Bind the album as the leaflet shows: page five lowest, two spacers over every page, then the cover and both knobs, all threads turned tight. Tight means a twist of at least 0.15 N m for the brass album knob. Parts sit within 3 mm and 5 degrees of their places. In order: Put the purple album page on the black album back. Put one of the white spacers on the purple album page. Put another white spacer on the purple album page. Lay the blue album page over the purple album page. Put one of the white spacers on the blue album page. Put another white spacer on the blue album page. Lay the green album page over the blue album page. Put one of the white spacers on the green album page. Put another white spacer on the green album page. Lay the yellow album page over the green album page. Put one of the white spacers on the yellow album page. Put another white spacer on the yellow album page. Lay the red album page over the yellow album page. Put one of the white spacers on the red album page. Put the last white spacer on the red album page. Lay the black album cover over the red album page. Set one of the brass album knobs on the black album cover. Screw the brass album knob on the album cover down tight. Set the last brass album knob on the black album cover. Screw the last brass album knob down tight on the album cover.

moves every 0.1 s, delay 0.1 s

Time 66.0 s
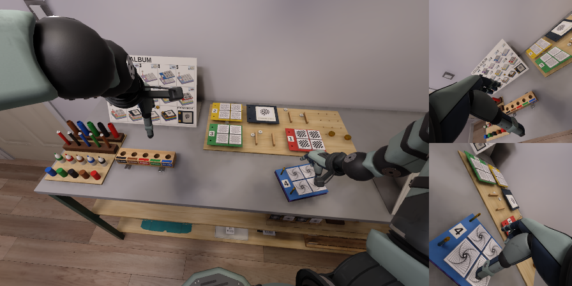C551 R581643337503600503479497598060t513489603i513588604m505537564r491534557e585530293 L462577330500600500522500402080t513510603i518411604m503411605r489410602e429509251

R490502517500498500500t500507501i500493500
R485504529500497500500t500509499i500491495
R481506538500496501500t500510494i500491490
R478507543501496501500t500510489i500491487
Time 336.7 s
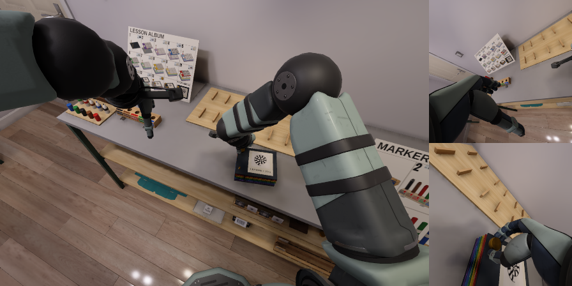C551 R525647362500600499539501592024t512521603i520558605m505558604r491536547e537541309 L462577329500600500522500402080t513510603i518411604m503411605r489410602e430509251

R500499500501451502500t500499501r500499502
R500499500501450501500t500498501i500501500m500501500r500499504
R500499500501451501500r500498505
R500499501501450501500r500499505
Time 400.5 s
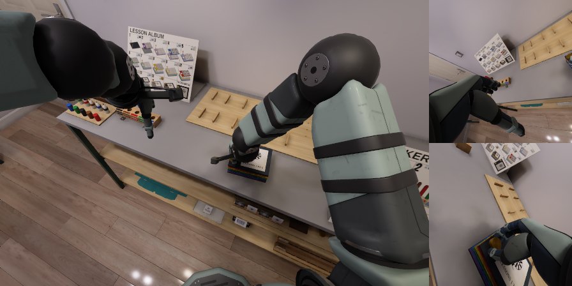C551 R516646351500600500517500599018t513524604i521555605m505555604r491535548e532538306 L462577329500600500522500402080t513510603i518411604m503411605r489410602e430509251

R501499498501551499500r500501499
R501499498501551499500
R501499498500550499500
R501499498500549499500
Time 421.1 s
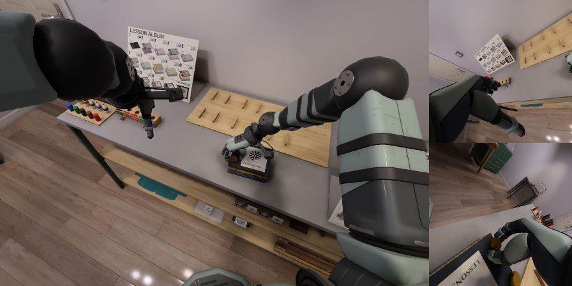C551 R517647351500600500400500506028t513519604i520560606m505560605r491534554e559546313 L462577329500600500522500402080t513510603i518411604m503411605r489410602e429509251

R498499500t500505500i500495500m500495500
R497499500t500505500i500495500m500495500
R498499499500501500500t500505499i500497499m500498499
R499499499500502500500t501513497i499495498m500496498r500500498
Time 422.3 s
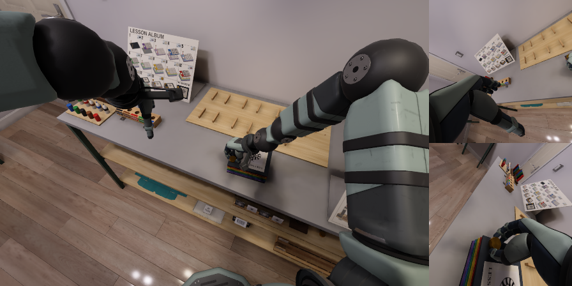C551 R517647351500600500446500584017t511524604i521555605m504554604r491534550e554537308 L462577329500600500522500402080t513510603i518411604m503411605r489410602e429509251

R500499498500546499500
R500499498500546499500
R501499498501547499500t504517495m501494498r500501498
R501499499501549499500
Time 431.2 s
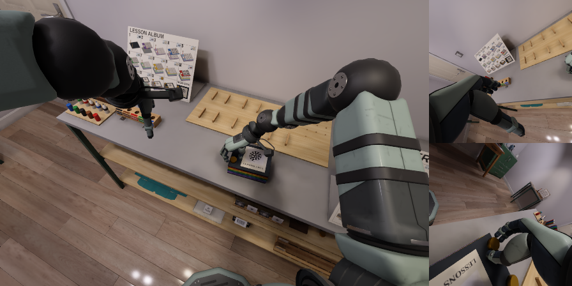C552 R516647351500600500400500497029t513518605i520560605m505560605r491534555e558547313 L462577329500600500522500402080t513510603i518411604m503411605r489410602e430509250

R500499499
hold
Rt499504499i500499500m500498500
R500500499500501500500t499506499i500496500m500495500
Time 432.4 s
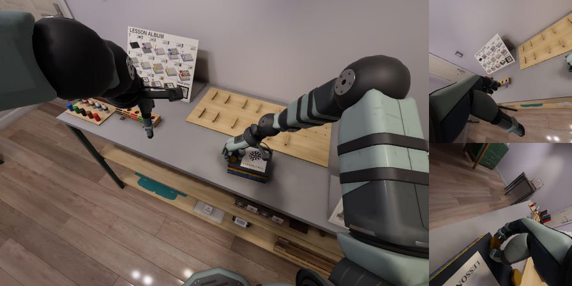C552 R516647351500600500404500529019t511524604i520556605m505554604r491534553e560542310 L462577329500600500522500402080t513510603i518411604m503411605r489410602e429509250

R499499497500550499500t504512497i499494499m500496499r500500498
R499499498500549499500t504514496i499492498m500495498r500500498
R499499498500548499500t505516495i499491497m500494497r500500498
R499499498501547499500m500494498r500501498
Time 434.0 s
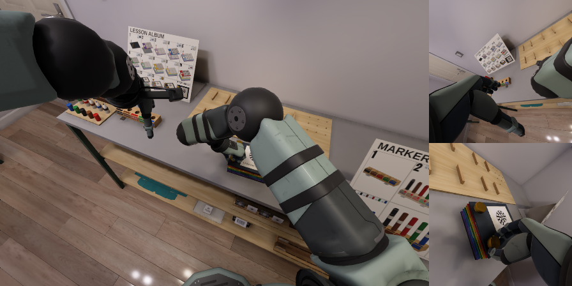C552 R516647350500600500600500506018t513524604i520557606m505552604r491537547e516557307 L462577329500600500522500402080t513510603i518411604m503411605r489410602e430509250

Rt502506499
Rt501504499i499496499
Rt501505499i499495499m500499500
R502499499t501506498
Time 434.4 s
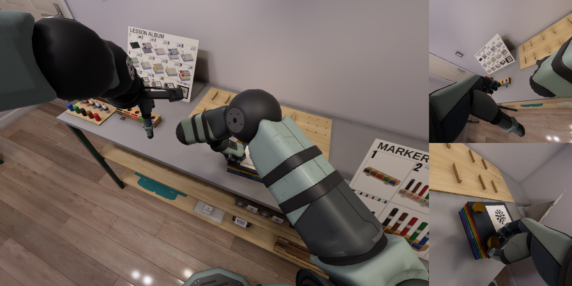C551 R516647350500600500600500506019t514523604i520557605m505553604r491536548e516557308 L462577329500600500522500402080t513510603i518411604m503411605r489410602e430509250

R503499499t501507499i500494499m500498500
Rt501508498
hold
hold
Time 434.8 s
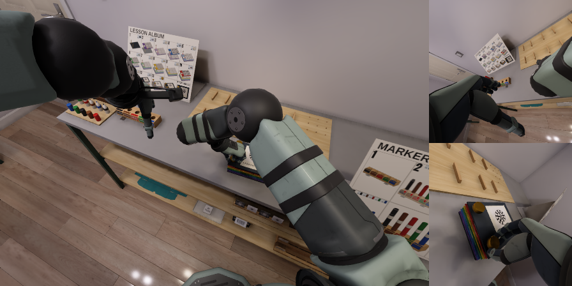C551 R517647350500600500600500506018t513523605i520556605m505551605r491536548e516556308 L462577329500600500522500402080t513510603i518411604m503411605r489410602e430509251

hold
R502499499500497500500t500505499i499497499
R502499499500490500500t500501500i500499500
R502499499500474501500t500499500i500501500m500501500
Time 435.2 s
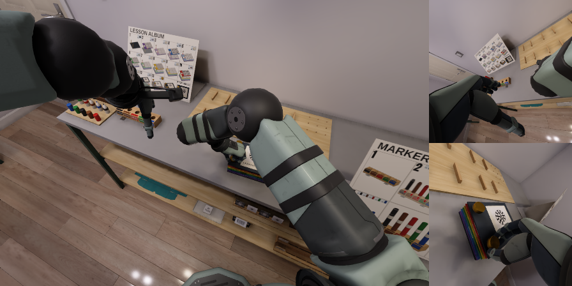C551 R517647350501600500599499510018t513523605i520556605m505551605r491536548e517555308 L462577329500600500522500402080t513510603i518411604m503411605r489410602e430509251

R502500499500459501500
R502500499500452501500t500499500i500501500m500502500e518475498
R501499499500450501500i500502500m500502500
R500499500500450501500t500497500i500504500m500504500
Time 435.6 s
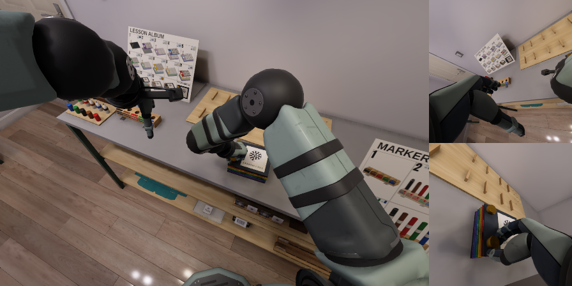C551 R517647350500600500574500567022t513521605i520558606m505553605r491536548e525543307 L462577329500600500522500402080t513510603i518411604m503411605r489410602e430509251

R500500500500451501500i500504500
R500499500500452501500
R500499500500453501500i500500499
R499499500500453501500i500499500
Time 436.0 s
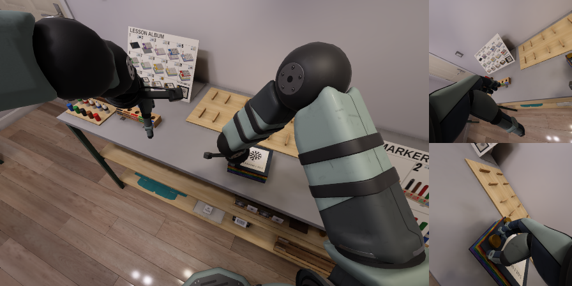C551 R517647351500600500500500600028t513519605i520562605m505557605r491536548e540536307 L462577329500600500522500402080t513510603i518411604m503411605r489410602e430509251

R499499499500454501500i500498500
R498499499500453501500
R498499500500451501500
R498499500500449501500
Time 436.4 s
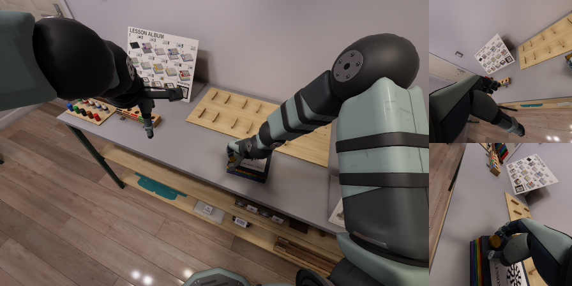C551 R517647351501600500442501582028t513518605i521561605m505557605r491536548e557538309 L462577329500600500522500402080t513510603i518411604m503411605r489410602e429509251

R498499499500449501500
R498499499501450501500
R498499499500450501500
R499499498500465501500
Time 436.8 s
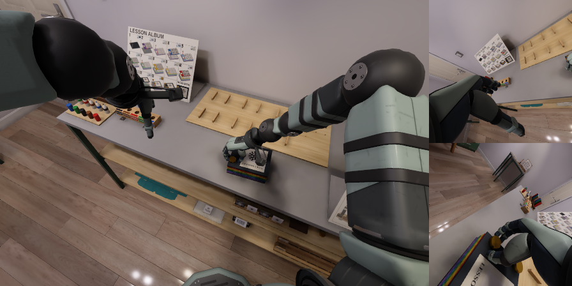C551 R516647351500600500402500518028t513518605i520561605m505557605r491536548e559546312 L462577329500600500522500402080t513510603i518411604m503411605r489410602e429509251

R500499497500486500500
hold
Rm500499500
hold
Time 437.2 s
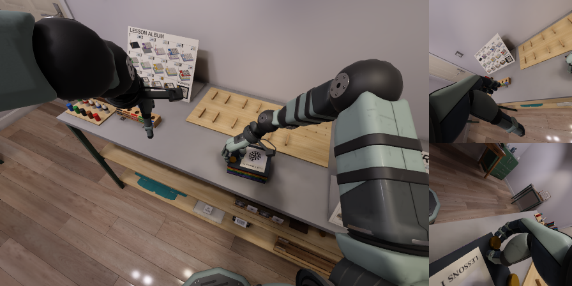C552 R517647351500600500400500496028t513518605i520560605m505557605r491536548e559547313 L462577329500600500522500402080t513510603i518411604m503411605r489410602e430509250

hold
R498499499t499502500i499499500m501500500r500498506
R497499498t499505500i499495500r500498508
R497499497500501500500t500506500m500501500
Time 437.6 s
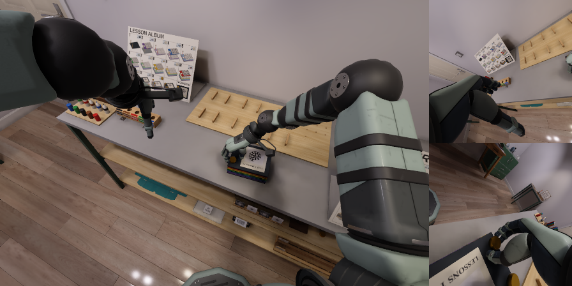C551 R516647351500600500400500496026t513519605i520560605m506557605r491534551e558547313 L462577329500600500522500402080t513510603i518411604m503411605r489410602e429509250

R498499498500502500500t500502500i500497500m499500500
R499499499500503500500t501507498i500498499m499496499r500501500
R500499499500507500500t502515495i499495498m500492497r500500497
R500499499501524500500t502517495i499493498m500492498
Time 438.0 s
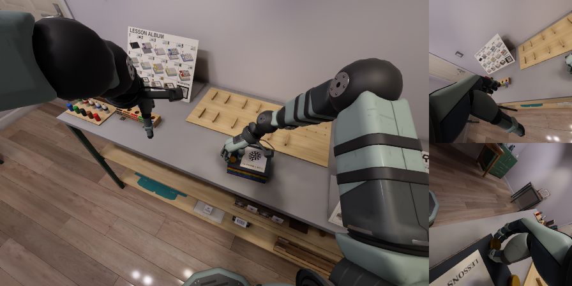C551 R516647350500600500400500502020t513523604i520556605m505555604r491534554e559546313 L462577329500600500522500402080t513510603i518411604m503411605r489410602e429509250

R499499499501542500500t501516495i499492498m500493498r500500498
R499498499500549499500t501513497i499494499m500494499r500500498e504483491
R500499499500550499500t502512497r500500498
R501499499500549499500t503514496i499494498m500493497r500500498
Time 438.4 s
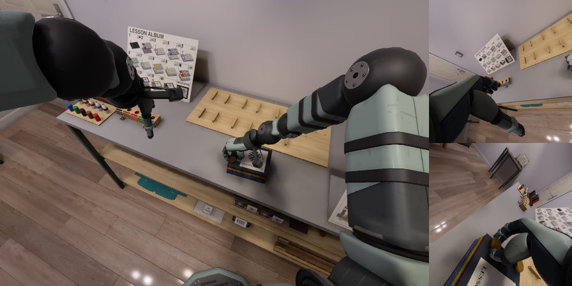C551 R516647351500600499419501558019t511524604i520556605m505555605r491534552e559539309 L462577329500600500522500402080t513510603i518411604m503411605r489410602e429509251

R501499499500548499500t503513496m500494497r500500498
R501500499501547499500i499493498m499493497r500501498
R501499499501547499500t502512497i499494499m499494498r500501498
R501499499500547499500r500501498
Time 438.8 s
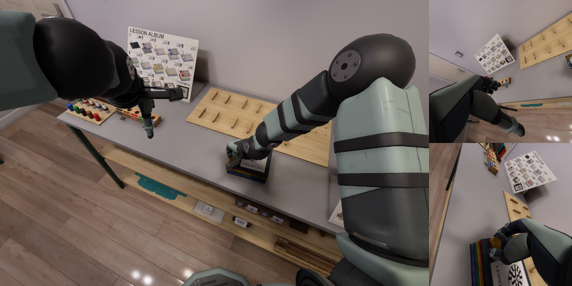C551 R516647350500600500487500599019t513524604i520556605m505554605r491535549e543536308 L462577329500600500522500402080t513510603i518411604m503411605r489410602e430509251

R501499499500549499500
R502499499501551499500t501514496i499493498r500501499
R502499499501552499500r500501499
R502499499501551499500t501511497i499494498m500496498
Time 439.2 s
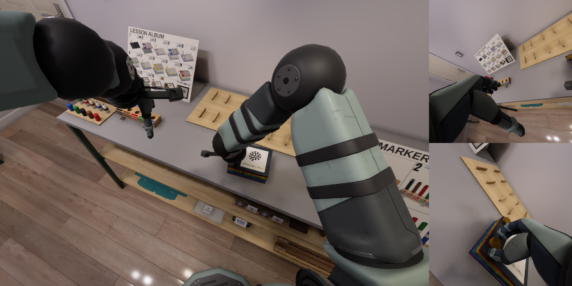C551 R516647350500600500550500586019t513524604i520556605m505554605r491536548e526542306 L462577329500600500522500402080t513510603i518411604m503411605r489410602e430509251

R501499499501550499500i499495498
R501499498500550499500
R501499498500548499500t502512497
R501499498500533500500
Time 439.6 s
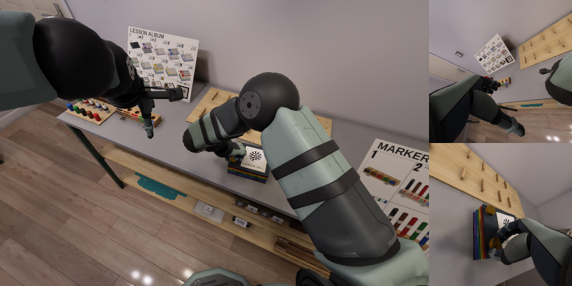C551 R516647350500600500596500527019t512524604i520556605m505555604r491536547e518554308 L462577329500600500522500402080t513510603i518411604m503411605r489410602e430509251

R501499498500513500500
Ri499494499m500494498
R501499498500500500500t503513496i499493499m500493498
Rt503516495i499492498m500492497
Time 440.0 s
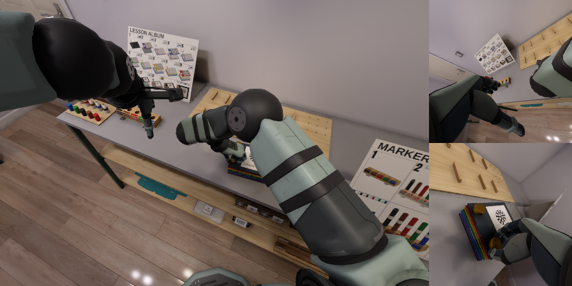C551 R516647349500600500600500506019t512524604i520556605m505555605r491536547e516557308 L462577329500600500522500402080t513510603i518411604m503411605r489410602e430509250

Rt503515495m500493497
R501499499500497500500t501507498i499496499m500497499
R501499499500494500500t500499500i500501500m500501500
R501499500500479500500
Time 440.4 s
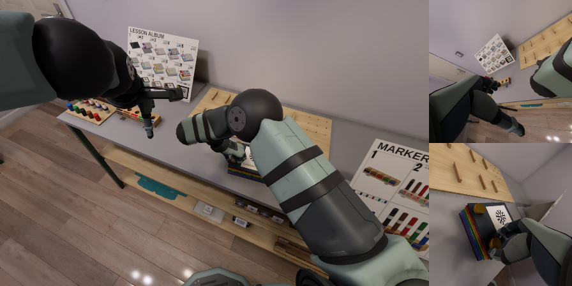C551 R516647349500600500600500509019t512523604i520556605m505555605r491536547e517556308 L462577329500600500522500402080t513510603i518411604m503411605r489410602e430509250

R502499500500461501500i500501500m500501500
R502499499500451501500t500500499i500502500m500501500
R501499499500449501500t500499500i500503500m500502500
R501499500500449501500t500498500
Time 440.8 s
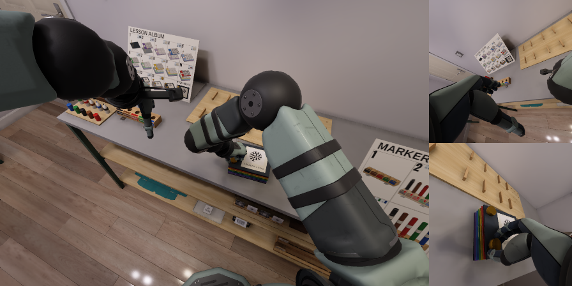C551 R517647350501600500577500564023t512521604i520558605m504556605r491536547e524544306 L462577329500600500522500402080t513510603i518411604m503411605r489410602e430509251

R501499500500450501500i500501500m500502500
R500499500500465501500r500500501
R500499500501486501500t500499500r500499504
Rr500499504
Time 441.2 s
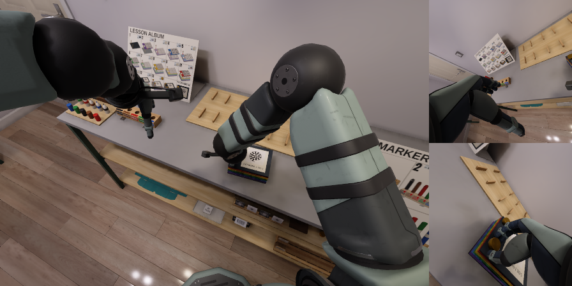C551 R516647350500600500527500596027t512520604i520560605m505559605r491536548e531538306 L462577329500600500522500402080t513510603i518411604m503411605r489410602e429509251

R499499499500500500500r500499504
hold
R500499499500500500500m501501500r500499502
Rr500499502
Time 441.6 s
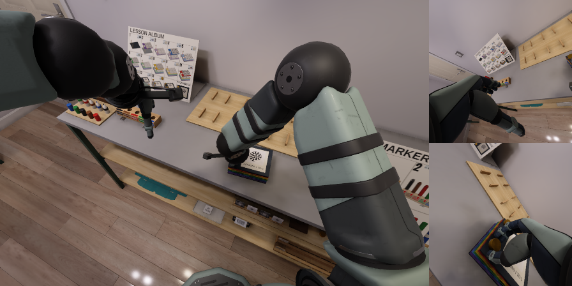C551 R516647350500600500526500597027t512519604i520560605m505559605r491534552e532538306 L462577329500600500522500402080t513510603i518411604m503411605r489410602e430509251

R501500499t501502500i500498500m501498500r500499503
R501500499t501505500i500496500m500496500
R501500499i500496500m500496500
R501499499500501500500t500499500i500496500m500496500
